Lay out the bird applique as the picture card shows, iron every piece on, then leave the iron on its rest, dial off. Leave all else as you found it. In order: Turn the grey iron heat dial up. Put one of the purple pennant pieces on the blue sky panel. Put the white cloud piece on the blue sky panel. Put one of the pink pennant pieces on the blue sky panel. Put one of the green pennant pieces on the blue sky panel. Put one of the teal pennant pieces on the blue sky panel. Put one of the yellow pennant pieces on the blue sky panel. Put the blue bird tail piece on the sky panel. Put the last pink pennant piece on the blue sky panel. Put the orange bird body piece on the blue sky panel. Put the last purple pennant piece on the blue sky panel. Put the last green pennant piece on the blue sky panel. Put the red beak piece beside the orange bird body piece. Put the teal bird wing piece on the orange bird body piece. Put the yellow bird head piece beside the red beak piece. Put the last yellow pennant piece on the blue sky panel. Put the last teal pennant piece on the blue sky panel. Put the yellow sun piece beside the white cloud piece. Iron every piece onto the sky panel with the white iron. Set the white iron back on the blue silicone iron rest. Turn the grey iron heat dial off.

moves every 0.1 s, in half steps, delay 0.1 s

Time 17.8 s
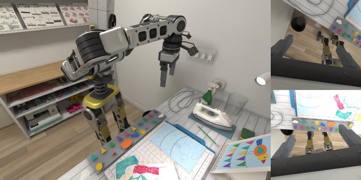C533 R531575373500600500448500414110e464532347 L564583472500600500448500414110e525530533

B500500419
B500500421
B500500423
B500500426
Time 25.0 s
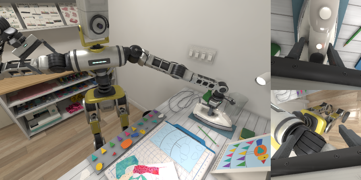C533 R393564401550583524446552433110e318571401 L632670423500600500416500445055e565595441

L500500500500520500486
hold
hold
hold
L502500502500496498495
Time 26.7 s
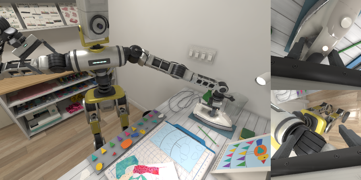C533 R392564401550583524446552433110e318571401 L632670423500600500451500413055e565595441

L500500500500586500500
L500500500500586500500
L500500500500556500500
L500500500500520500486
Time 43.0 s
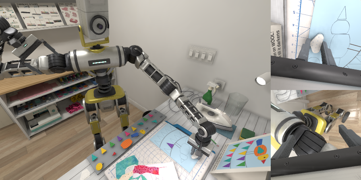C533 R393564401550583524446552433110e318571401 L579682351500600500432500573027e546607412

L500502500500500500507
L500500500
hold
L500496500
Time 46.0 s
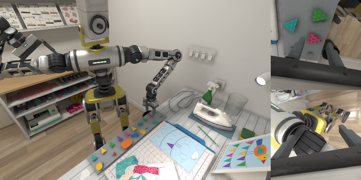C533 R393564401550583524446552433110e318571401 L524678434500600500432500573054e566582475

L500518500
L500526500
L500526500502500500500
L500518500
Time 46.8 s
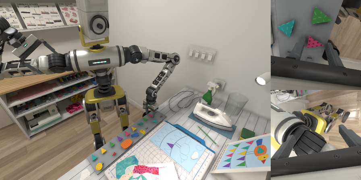C533 R393564401550583524446552433110e318571401 L524684434500600501431499573039e564588477

hold
L500490500500500500495
L500468500
L514458486500502500500
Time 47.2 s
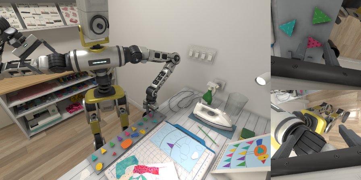C533 R393564401550583524446552433110e318571401 L524681433500600501431499573039e565585476

L544462457500506500500
L568474434500510500500
L580488424500512500500
L585498419498514500500
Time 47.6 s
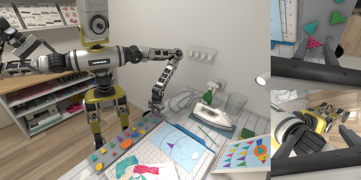C533 R392564401550583524446552433110e318571401 L535675423500600501436499576039e567580473

L583500419498514500500
L583500419500514500500
L585500419500514500500
L585500419498514500500
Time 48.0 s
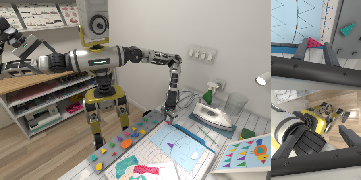C533 R392564401550583524446552433110e318571401 L553675405499600501444499583039e566589470

L582502421498514498500
L568510434500512498500
L546522457500508498500
L524526478
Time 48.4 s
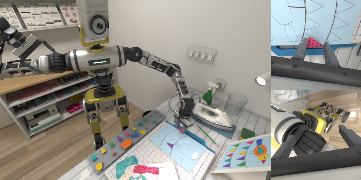C533 R393564401550583524446552433110e318571401 L569676389499600501452499588039e563602459

hold
L502504500
hold
hold
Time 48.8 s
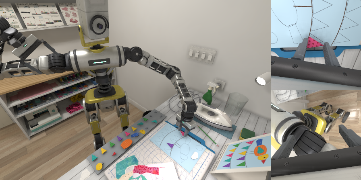C533 R392564401550583524446552433110e318571401 L571679387500600500452500588039e562605456

L500510500
L500518500
L500518502
L500510500
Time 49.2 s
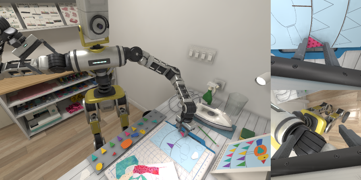C533 R393564401550583524446552433110e318571401 L571681387500600501452499588039e561606456

L500504500
L500502500498498500510
L500502500498498500507
L500500500500500500500
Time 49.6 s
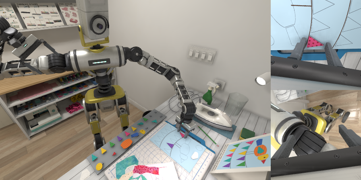C533 R393564401550583524446552433110e318571401 L571682388500600500452500588049e561607456

hold
L500496500
L498478502
L489462506500500500508
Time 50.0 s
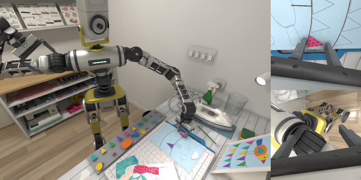C533 R393564401550583524446552433110e318571401 L571680388500600500452500588046e561606456

L457464527500496500500
L423478548500490500500
L407490557500488500500
L401496558500488500500
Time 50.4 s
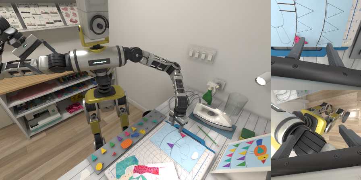C533 R393564401550583524446552433110e318571401 L559675395501600500448501585054e563600463

L401500560502488500500
L400502562502488502500
L400502562500488502500
L399500560500488502500
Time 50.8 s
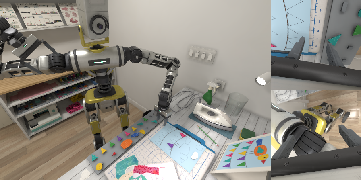C533 R393564401550583524446552433110e318571401 L534675410501600500439501579054e564595471

L401500558502488500500
L407504557502488500500
L432512543500490500500
L457518525
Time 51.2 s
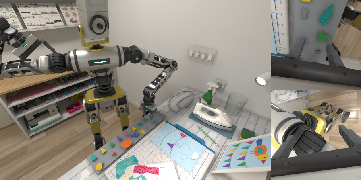C533 R392564401550583524446552433110e318571401 L515676422501600500433501574054e560601475

L480512511
hold
L500500500
hold
L500504500
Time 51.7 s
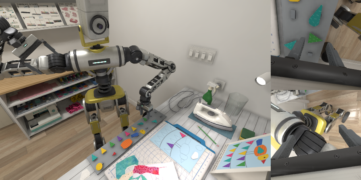C533 R393564401550583524446552433110e318571401 L513677423501600500432500574054e559604475

L502514500500498502500
L500526498
L500528498
L500522500
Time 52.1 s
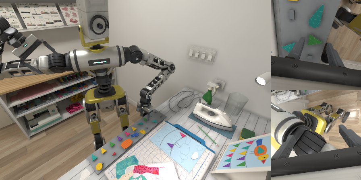C533 R393564401550583524446552433110e318571401 L513681423500600500432500573054e558605476

L500514500
L500506500500498500481
hold
L500500500500500500500
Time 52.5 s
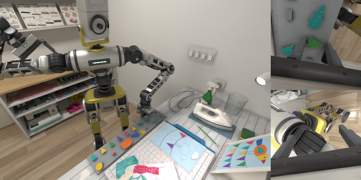C533 R393564401550583524446552433110e318571401 L513684423500600500431500573039e557606476

hold
L500496500
L500478500500500500494
L507462495
L538460480500506500500
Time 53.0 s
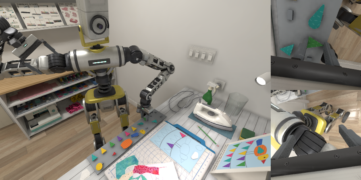C533 R393564401550583524446552433110e318571401 L513682423500600500431500573039e558605476

L571466465500512500500
L590482456500514500500
L599494452500514500500
L602500448500514500500
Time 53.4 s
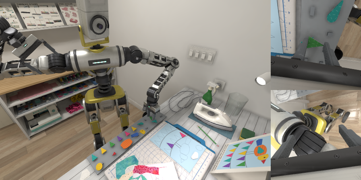C533 R393564401550583524446552433110e318571401 L526675417500600500437500577039e564595473

L602500448500514500500
L602502450500514500500
L593504455500514500500
L564516468500510498500
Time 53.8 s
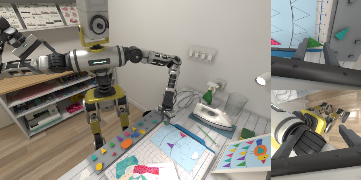C533 R392564401550583524446552433110e318571401 L549675405499600500445499584039e565592469

L536526482
L515520494498502498500
hold
L500500500500500500500
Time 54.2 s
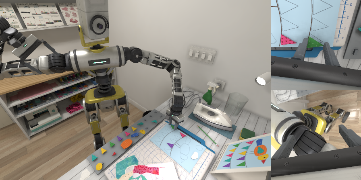C533 R393564401550583524446552433110e318571401 L559679400500600500450500586039e564597467

L500500500
hold
hold
L500510500500498500500
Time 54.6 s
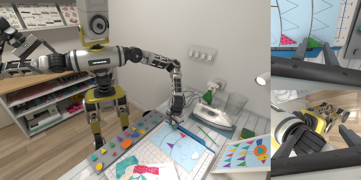C533 R393564401550583524446552433110e318571401 L559679400500600500450500586039e564597467

L500518500
L500516500
L500508500
L500504500
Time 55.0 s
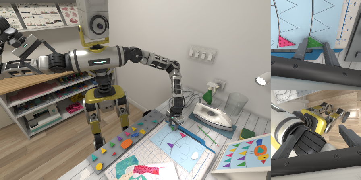C533 R393564401550583524446552433110e318571401 L559682400500600500449500586039e564599466

L500502500498498500510
L500502500498500500507
L500500500500500500500
hold
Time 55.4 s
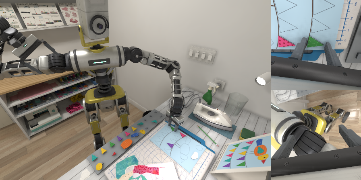C533 R393564401550583524446552433110e318571401 L559682400500600500448500586046e563599467

L500496500
L498480502
L493464503500496500508
L475464514500472500500
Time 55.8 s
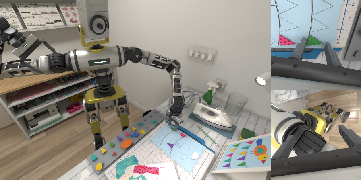C533 R393564401550583524446552433110e318571401 L558678401500600500447500585054e565596467

L455474527500446500500
L442488533500432500500
L437498536500426500500
L435500536500424500500
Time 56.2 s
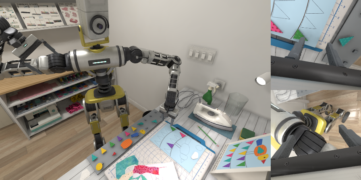C533 R392564401550583524446552433110e318571401 L548675407500600500418501557054e565591470

L433500535500424502500
L437502534502424502500
L446504530502430500500
L460512522500452500500
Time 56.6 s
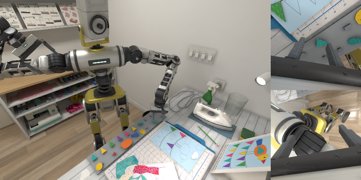C533 R392564401550583524446552433110e318571401 L533675415500600500400500497054e564593474

L475518514500476500500
L488512508
L497504504500498500500
hold
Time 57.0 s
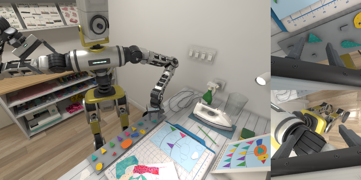C533 R393564401550583524446552433110e318571401 L529678417501600500401501486054e562596475

hold
L500512498502500502500
L502526498
L500528498
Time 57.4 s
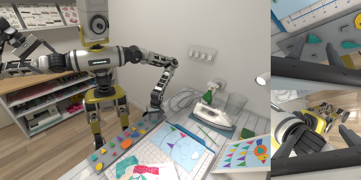C533 R393564401550583524446552433110e318571401 L530680417500600500401500486054e562598475

L500522500
L500512500
L500506500500500500481
hold
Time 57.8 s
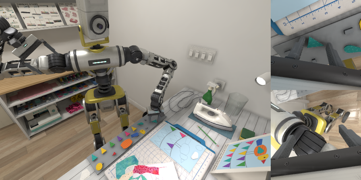C533 R393564401550583524446552433110e318571401 L530683417500600500401500486054e561600475

hold
hold
L500496500
L500480500500500500495
L505462495500504500500
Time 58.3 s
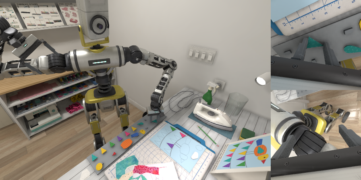C533 R393564401550583524446552433110e318571401 L529683417499600500401500486039e561599475

L527460474500524500500
L549466449500546500500
L564480432500562500500
L572494423500572500500
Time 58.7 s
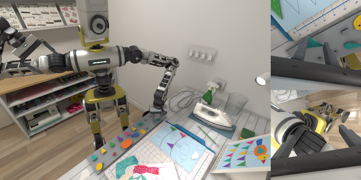C533 R392564401550583524446552433110e318571401 L535675411500600500400500504039e563595472

L576500420500574500500
L576500420500574500500
L571502425498574500500
L564506434498570498500
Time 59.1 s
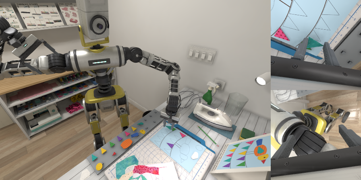C533 R393564401550583524446552433110e318571401 L552675393499600501417499556039e563602462

L544518453498546498500
L524526476498520498500
L510518491
hold
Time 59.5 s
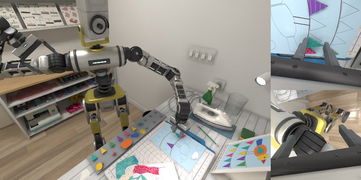C533 R393564401550583524446552433110e318571401 L562679383500600501442499582039e561607452

L500502500500500500500
hold
L500500500
L500500500
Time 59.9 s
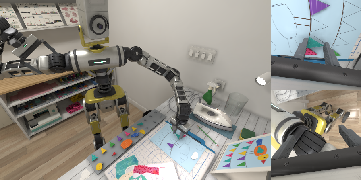C533 R393564401550583524446552433110e318571401 L562679382500600500442500582039e561607452

L500508502500498500500
L497516504
L498516502500498500500
L500510500
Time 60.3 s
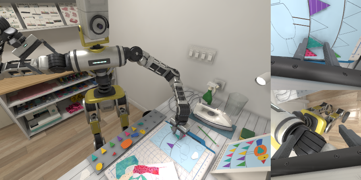C533 R393564401550583524446552433110e318571401 L562681383500600500441500581039e560608452

L500506500
L500502502500500500510
L500500502500500500507
hold
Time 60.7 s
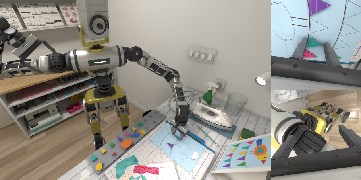C533 R393564401550583524446552433110e318571401 L562682383500600500441500581049e560609452

hold
L500496500
L496478501
L485460504500500500508
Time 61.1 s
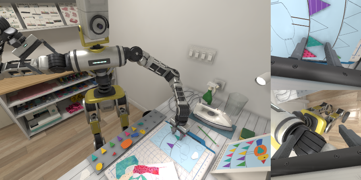C533 R393564401550583524446552433110e318571401 L562681383500600500441500581046e560608452

L447464513500498500500
L407480525500494500500
L387492532500494500500
L385498531500494500500
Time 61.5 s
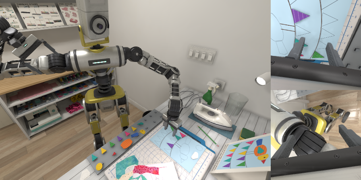C533 R392564401550583524446552433110e318571401 L544674388500600500439500579054e561607457

L383502531502494500500
L381502531502494502500
L383500531500494502500
L383500533500494500500
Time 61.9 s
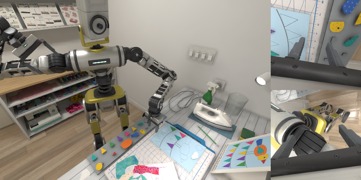C533 R393564401550583524446552433110e318571401 L521675394500600500435500576054e557612456

L383500531500494500500
L389504530500494500500
L417512523
L449518514
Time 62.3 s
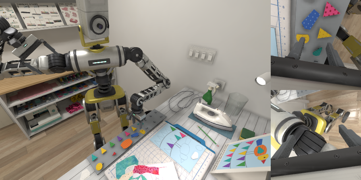C533 R392564401550583524446552433110e318571401 L495676401500600500432501573054e545626453

L477514506
hold
hold
hold
L500514500502498500500
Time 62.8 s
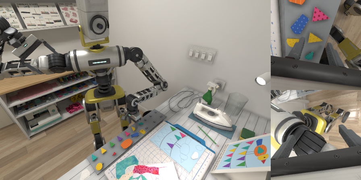C533 R393564401550583524446552433110e318571401 L492677402500600500432500573054e543628452

L500528500
L500528500
L500522500
L500514500
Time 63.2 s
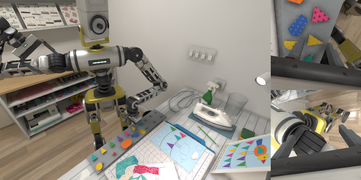C533 R393564401550583524446552433110e318571401 L492682402500600501431499573054e542629453

L500506500500500500481
hold
hold
hold
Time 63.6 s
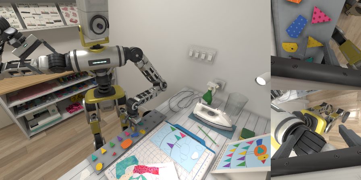C533 R393564401550583524446552433110e318571401 L492684402500600501431499573039e542629453

L500494498
L502474498498500500495
L512456500500500500504
L552460494500502500500
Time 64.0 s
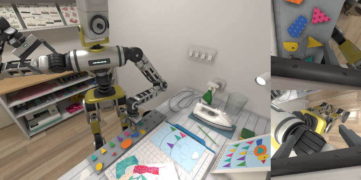C533 R393564401550583524446552433110e318571401 L492681402500600500431500573039e542629453

L593472491500506500500
L615486489500508502500
L622496486500506500500
L624500486500506500500
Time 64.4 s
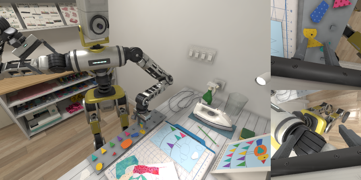C533 R393564401550583524446552433110e318571401 L513675400499600500435499576039e556613459

L624500486500508500500
L624500486500508500500
L616504487500506500500
L585516492
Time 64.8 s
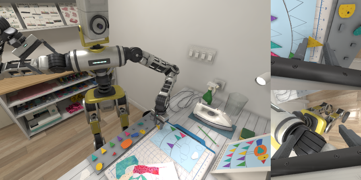C533 R393564401550583524446552433110e318571401 L537675397499600501438499579039e562603462

L549526496498502498500
L520520499
hold
hold
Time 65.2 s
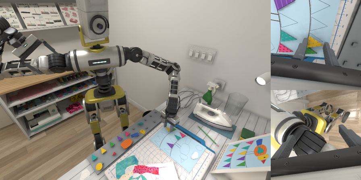C533 R393564401550583524446552433110e318571401 L550679396500600500440500580039e563601463

L498500500
L500502500
L500510498500502500500
L501518496
L500516498
